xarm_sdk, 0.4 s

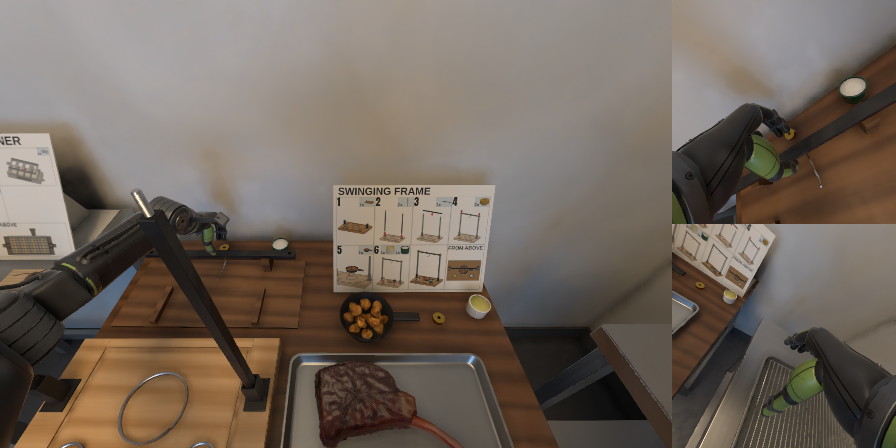R 181 -579 1030, 0 0 -100, 100 -9 0, 96, tips 15 -12 123, 21 106 124, 4 106 125, -13 107 122, -28 104 102. L 647 335 848, -1 1 -100, -100 1 1, 44, tips 15 -17 124, 23 -76 125, 7 -77 125, -10 -41 66, -21 -39 60. Base. Head 0 43. Camera 104 -1 1431, 73 0 -68, 0 -100 0
right.set_servo_cartesian([181.0, -579.4, 1030.5, 179.9, -0.2, 84.6])
right.set_gripper_position(850)
right.move_thumb(15.0, -12.1, 123.1)
right.move_index(21.1, 105.7, 124.2)
right.move_middle(4.0, 106.4, 125.3)
right.move_ring(-12.5, 106.7, 121.6)
right.move_little(-28.1, 104.4, 102.2)
left.set_servo_cartesian([647.0, 334.6, 848.2, 179.5, 0.4, -90.8])
left.set_gripper_position(392)
left.move_thumb(15.2, -17.2, 124.2)
left.move_index(23.4, -76.2, 125.0)
left.move_middle(6.7, -76.7, 125.1)
left.move_ring(-10.2, -40.6, 65.6)
left.move_little(-21.3, -39.1, 59.6)
base.move(0.0, 0.0, 0.0)
head.move(0.1, 43.1)

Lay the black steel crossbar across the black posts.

right.set_servo_cartesian([181.2, -579.4, 1030.4, 179.9, -0.2, 84.6])
right.move_thumb(14.9, -12.0, 123.1)
right.move_index(21.1, 105.6, 124.3)
right.move_middle(3.9, 106.3, 125.3)
right.move_ring(-12.6, 106.7, 121.6)
left.set_servo_cartesian([646.1, 335.8, 844.1, 179.6, 0.4, -90.7])
left.set_gripper_position(389)
left.move_thumb(15.3, -17.0, 124.2)
left.move_ring(-10.3, -40.7, 64.9)
left.move_little(-21.0, -39.0, 59.5)
